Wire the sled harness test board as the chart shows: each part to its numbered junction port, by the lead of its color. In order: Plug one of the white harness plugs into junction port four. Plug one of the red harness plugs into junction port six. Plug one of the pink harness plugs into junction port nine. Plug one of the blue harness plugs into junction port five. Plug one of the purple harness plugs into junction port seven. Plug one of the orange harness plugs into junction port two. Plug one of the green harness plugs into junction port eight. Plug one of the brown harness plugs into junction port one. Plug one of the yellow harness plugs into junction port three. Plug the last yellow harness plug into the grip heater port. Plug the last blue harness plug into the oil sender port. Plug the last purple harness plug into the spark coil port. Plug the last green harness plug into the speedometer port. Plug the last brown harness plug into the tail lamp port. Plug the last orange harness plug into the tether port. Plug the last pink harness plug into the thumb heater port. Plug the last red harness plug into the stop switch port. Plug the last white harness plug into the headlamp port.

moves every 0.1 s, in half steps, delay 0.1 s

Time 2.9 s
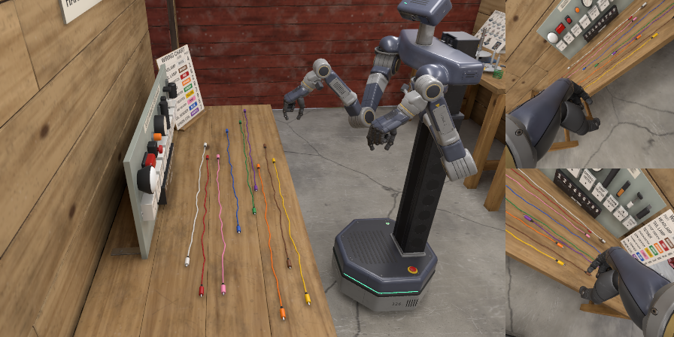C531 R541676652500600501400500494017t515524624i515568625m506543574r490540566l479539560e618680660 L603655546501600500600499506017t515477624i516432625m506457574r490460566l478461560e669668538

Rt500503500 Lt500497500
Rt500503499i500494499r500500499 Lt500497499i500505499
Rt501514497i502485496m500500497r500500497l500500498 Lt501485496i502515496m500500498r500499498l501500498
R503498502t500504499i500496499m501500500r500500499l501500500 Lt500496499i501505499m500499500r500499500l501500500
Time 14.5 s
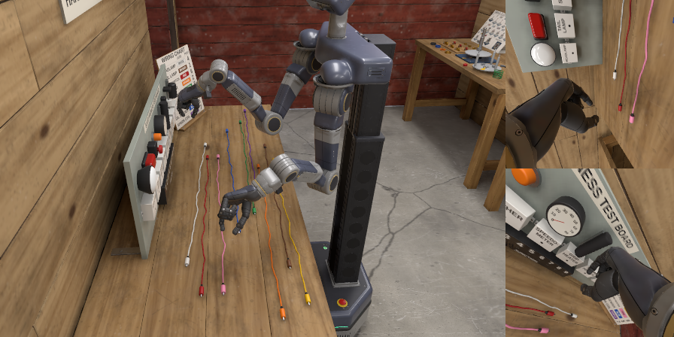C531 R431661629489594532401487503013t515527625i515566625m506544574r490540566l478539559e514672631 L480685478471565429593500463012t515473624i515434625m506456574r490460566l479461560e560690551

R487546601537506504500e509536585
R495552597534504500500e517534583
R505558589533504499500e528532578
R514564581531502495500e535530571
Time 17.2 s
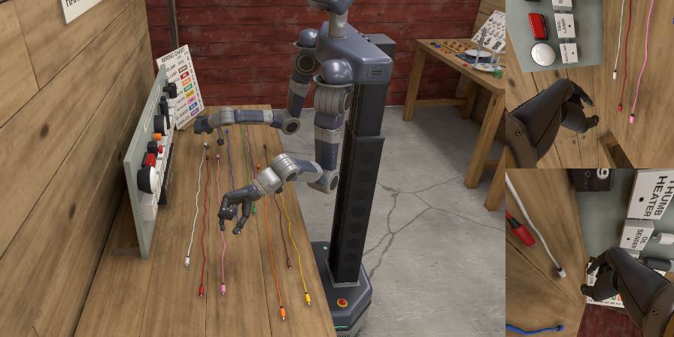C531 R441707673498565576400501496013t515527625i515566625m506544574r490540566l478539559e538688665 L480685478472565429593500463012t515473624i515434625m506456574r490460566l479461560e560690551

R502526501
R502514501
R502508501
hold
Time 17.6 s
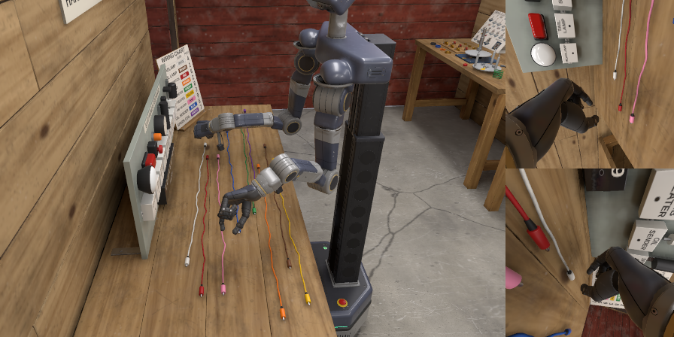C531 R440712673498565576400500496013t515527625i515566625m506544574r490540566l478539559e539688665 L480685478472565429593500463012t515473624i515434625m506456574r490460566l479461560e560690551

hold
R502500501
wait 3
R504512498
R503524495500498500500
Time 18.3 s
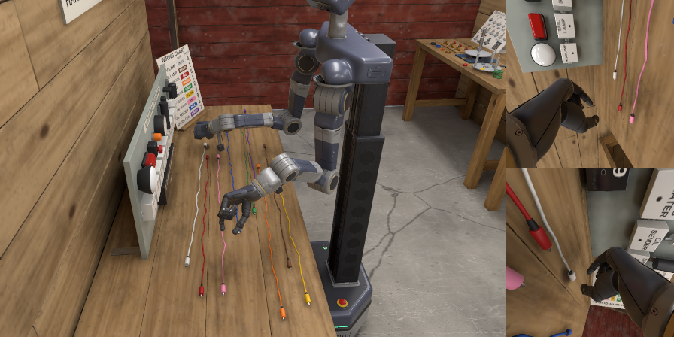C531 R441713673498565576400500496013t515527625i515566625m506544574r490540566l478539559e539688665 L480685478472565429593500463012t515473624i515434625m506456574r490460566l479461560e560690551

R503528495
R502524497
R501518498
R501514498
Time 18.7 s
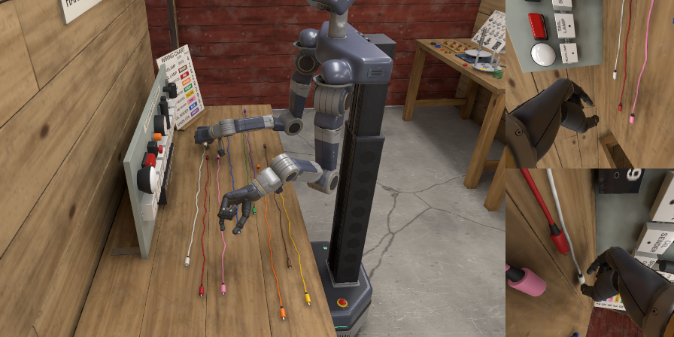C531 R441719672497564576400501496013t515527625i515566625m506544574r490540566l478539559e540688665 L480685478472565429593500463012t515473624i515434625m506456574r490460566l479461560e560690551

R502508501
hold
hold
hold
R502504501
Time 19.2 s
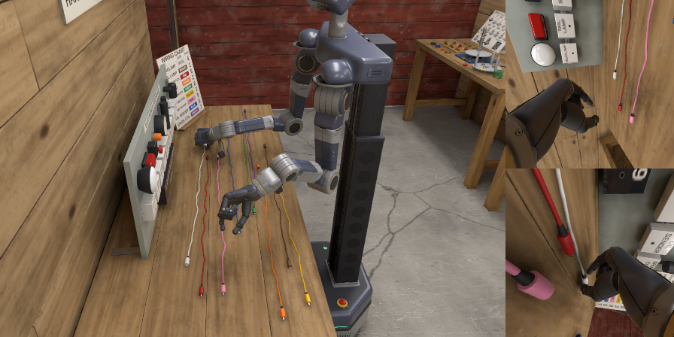C531 R441720672497565576400501495013t515527625i515566625m506544574r490540566l478539559e540688665 L480685478472565429593500463012t515473624i515434625m506456574r490460566l479461560e560690551

R503508500
R503506500
hold
hold
hold
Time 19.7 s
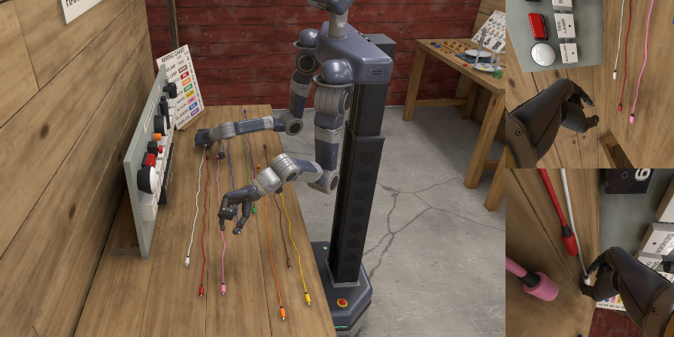C531 R441721672497564576400500495013t514527625i515566625m506544574r490540566l478539559e541688665 L480685478472565429593500463012t515473624i515434625m506456574r490460566l479461560e560690551

Rt501506500i500497500
R502500501i500496500
Rt501506500i501495500
Rt501506500i501494500
Rt501506500i501494500
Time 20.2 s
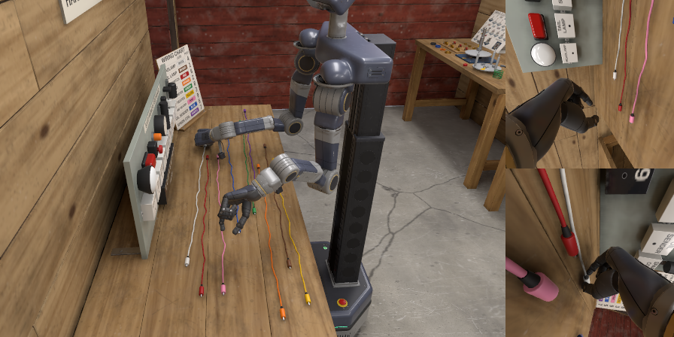C531 R441721672497564576400500495005t515533625i515563626m506543574r490540566l478539559e541688665 L480686478472565429593500463012t515473624i515434625m506456574r490460566l479461560e560690551

Rt501506500i501494500
Rt500502499
Rt500507497i501492497m500500499r500500499
Rt501513495i502486494m500500497r500500497l501500497
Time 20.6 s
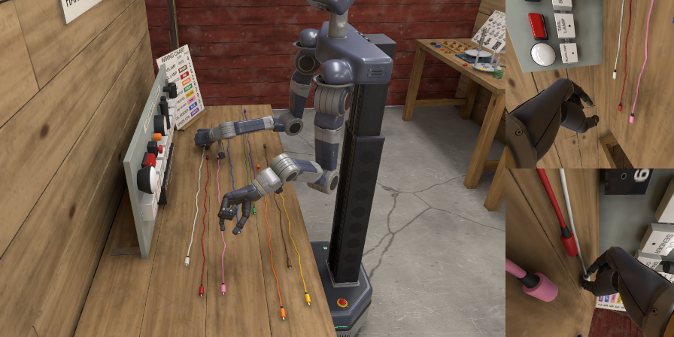C531 R441721672497564576400500495002t515535625i515561626m506543574r490540566l478539559e540688665 L480686478472565429593500463012t515473624i515434625m506456574r490460566l479461560e560690551

Rt502518494i503482493
Rt502517494m500500497r500500497
Rm500500497r500500497l501501497
Rm500500497
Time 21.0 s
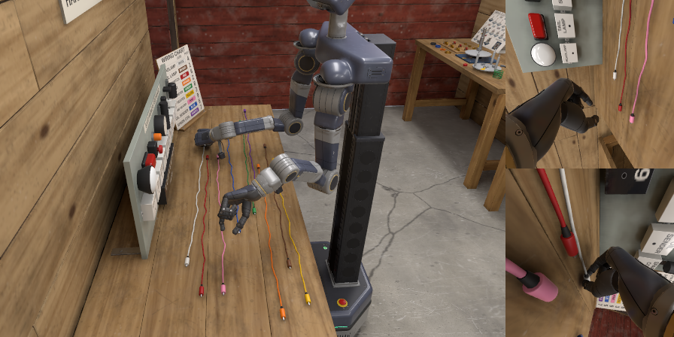C531 R441721672497564576400500495000t515537624i516560626m506544571r490540562l479539556e541688665 L480686478472565429593500463012t515473624i515434625m506456574r490460566l479461560e560690551

Rm500500497r500500497
Rm500500497r500500497l500500498
hold
Rm500500497r500501497l500500498
R502498501
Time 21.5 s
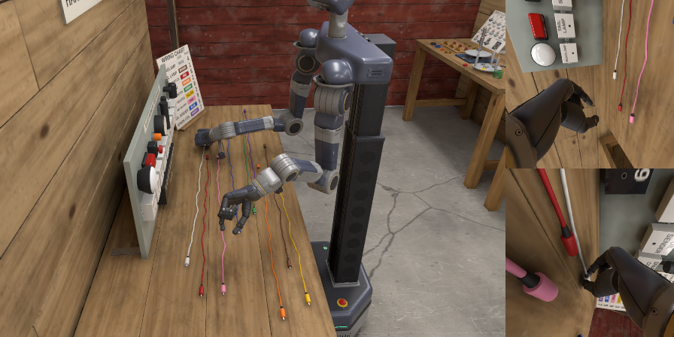C531 R441721672497564576400500495000t515537624i515560626m506544567r490540559l479540553e541688665 L480686478472565429593500463012t515473624i515434625m506456574r490460566l479461560e560690551

R502486501500496500500m500500497l500501498
R503466502500492500500t502513496i503485495r500501499
R504446501500482500500t502508498i502490497m500501498
R505430496500474500500t501507498i501492497r500502499l500501500
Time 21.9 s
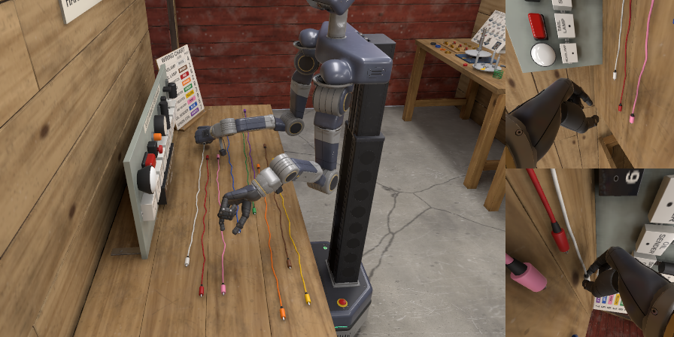C531 R441714672491565576401501488001t515536624i516560626m506544564r490541557l478541551e543689664 L480686478472565429593500463012t515473624i515434625m506456574r490460566l479461560e560690551

R508430486500468500500
R509442470500464500500i501492498r499501500
R511460446500464500500m500500501
R512476428500464500500
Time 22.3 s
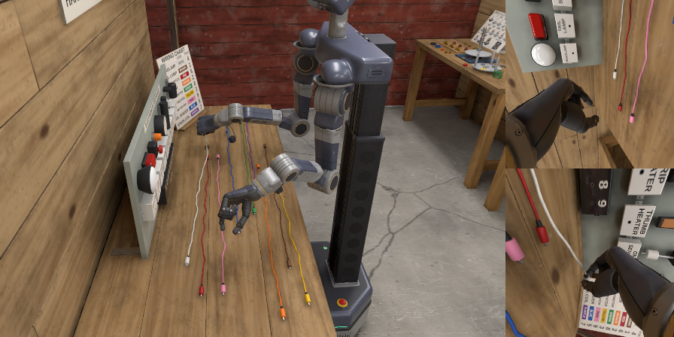C531 R442702665472565571407501463002t515536625i516560626m506545563r490542556l478542551e549690663 L480685478472565429593500463012t515473624i515434625m506456574r490460566l479461560e560690551

R513484419500462500500
R514486417500462500500
R513486416499464502500
R513488416499464502500
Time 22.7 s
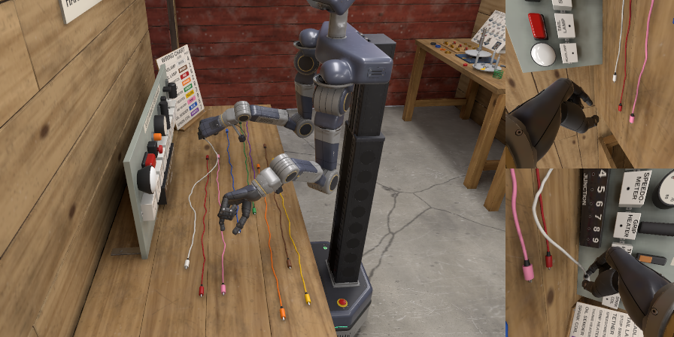C531 R443698645453565560422500438002t515536625i516560626m506545564r490542557l478542551e553690662 L480685478472565429593500463012t515473624i515434625m506456574r490460566l479461560e560690551

R509492418500464500500
R503494416500462500500
R497498417500462500500
R492500418500462500500t502509497i501491497
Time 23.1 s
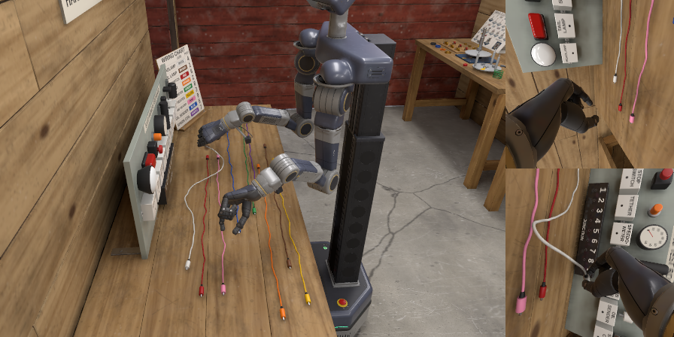C531 R443697626438564544443501418002t515536625i516560626m506545564r490542557l478542551e550690662 L480686478472565429593500463012t515473624i515434625m506456574r490460566l479461560e560690551

R487502418500462500500t502510496i501489496m500500499e452494515
R486504419497464500500t502512496i501487496e447492516
R485504421497464500500t502514495i502487495r500501499
R485504421498462499500t502516495i502485495
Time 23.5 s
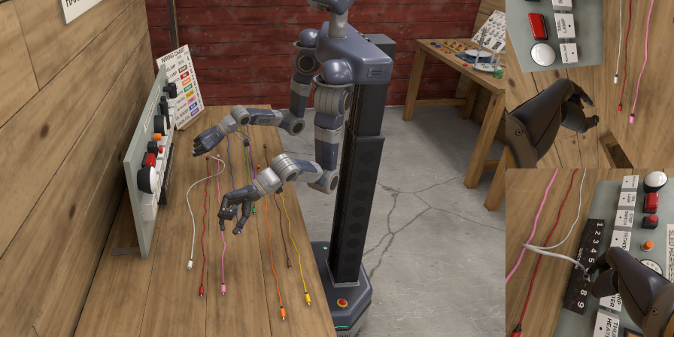C531 R439698607428564525468501405001t515536624i516559626m506545563r490543556l478542551e539688665 L480686478472565429593500463012t515473624i515434625m506456574r490460566l479461560e560690551

R480504427500462500500t502517494i503484494
R476508434500462500500
R467512453498464499500
R459514468497468500500
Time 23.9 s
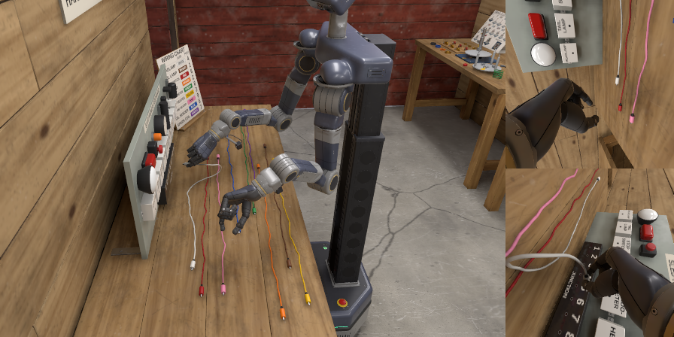C531 R433700591424565504496501400001t515536624i516559626m506545563r490543556l478542551e524683668 L480686478472565429593500463012t515473624i515434625m506456574r490460566l479461560e560690551

R459512481497478500500
R466510489499488502500
R480506493t502514495i502486495
Rt502509497i501491497
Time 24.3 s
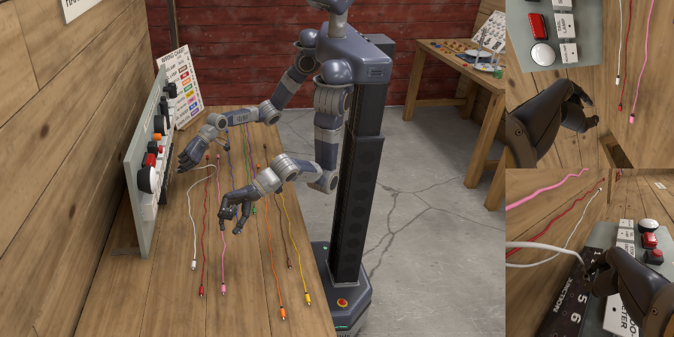C531 R426703587424564495507501400001t515536624i516559626m506545563r490543556l478542551e515678669 L480686478472565429593500463012t515473624i515434625m506456574r490460566l479461560e560690551

R499498502t501508498i500493498
R500498503498498499500
R502498501m500500501r500500501
R502500501500500500500
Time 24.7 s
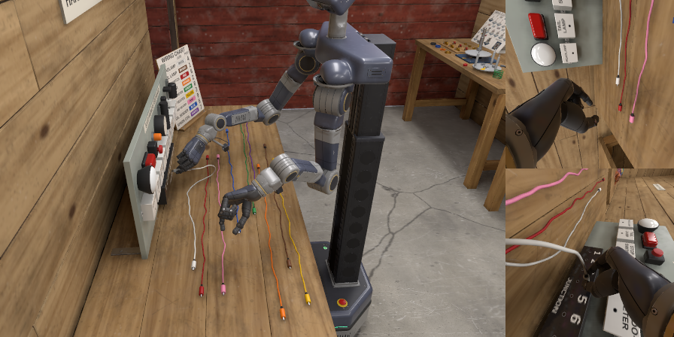C531 R425703587424565494508500400002t515536624i515560626m506545563r490543556l478542551e515678670 L480686478472565429593500463012t515473624i515434625m506456574r490460566l479461560e560690551

hold
R502498501
hold
hold
hold
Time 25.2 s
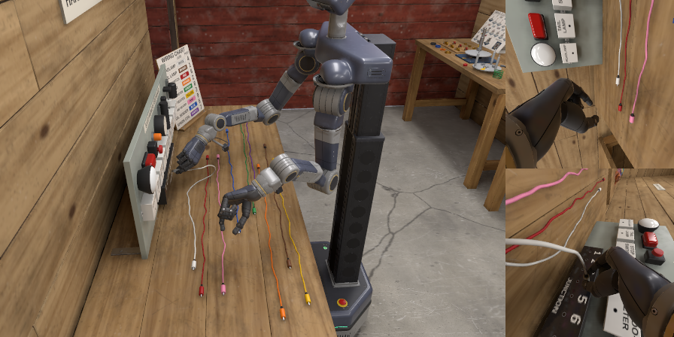C531 R425703587424565494507500400002t515536624i515560626m506545564r490543557l478542551e515678670 L480686478472565429593500463012t515473624i515434625m506456574r490460566l479461560e560690551

hold
R502512501500500503500
R502524501499498504500
R501528498499496504500
R500526500499496504500
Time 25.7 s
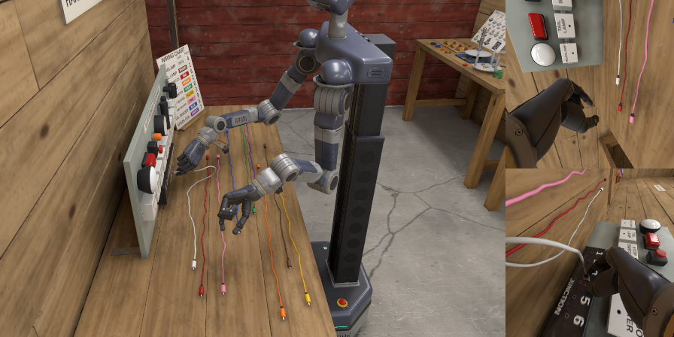C531 R425706587423563494508500400002t515536624i515560626m506545564r490543557l478542551e516678670 L480686478472565429593500463012t515473624i515434625m506456574r490460566l479461560e560690551

R497518500
R494508501
R494500501
R497498500
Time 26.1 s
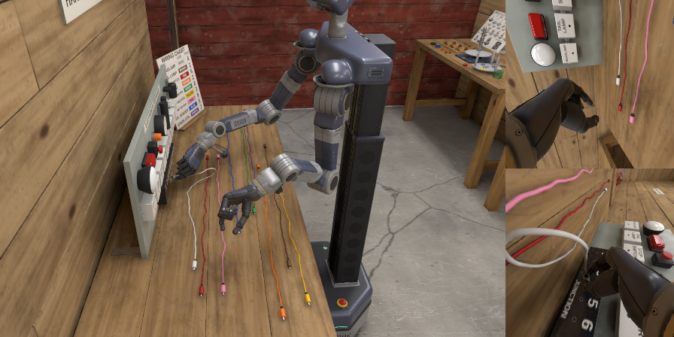C531 R424710587422562493510500400002t515536624i515560626m506545564r490543557l478542551e515678670 L480686478472565429593500463012t515473624i515434625m506456574r490460566l479461560e560690551

R497498500
R496498502
R493498503
R493498503
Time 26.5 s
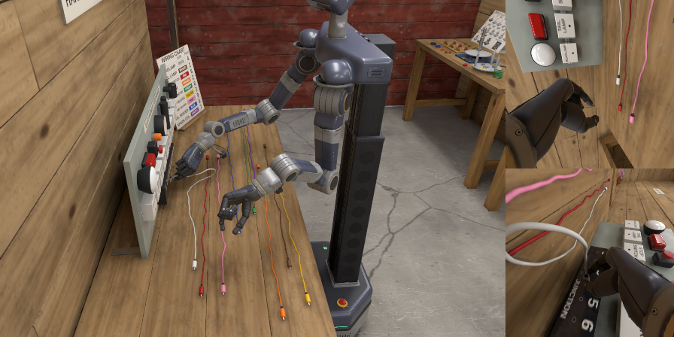C531 R423710587422562492510500400002t516536624i515560626m506545564r490543557l478542551e514677669 L480685478472565429593500463012t515473624i515434625m506456574r490460566l479461560e560690551

R490498503t500509497i502490497
R490498503t500511497i502488496m500500499r500500499
R490498503t499512496i502486495
R489498505t499514495i502485494
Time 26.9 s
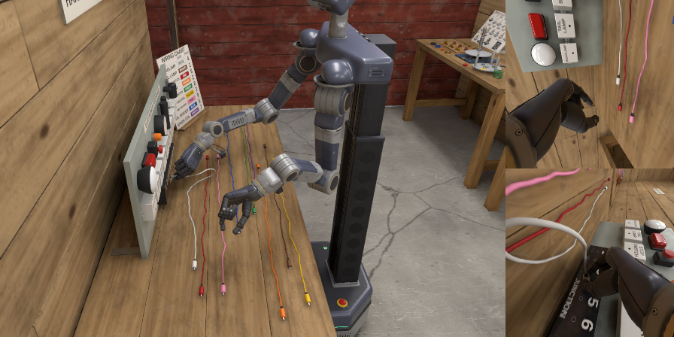C531 R422710587422562492510500401001t517536624i516560626m507545563r490543557l478542551e513676669 L480685478471565429593500463012t515473624i515434625m506456574r490460566l479461560e560690551

Rt500516494i503484494
Rt500517494i503484494
hold
Rt499516494
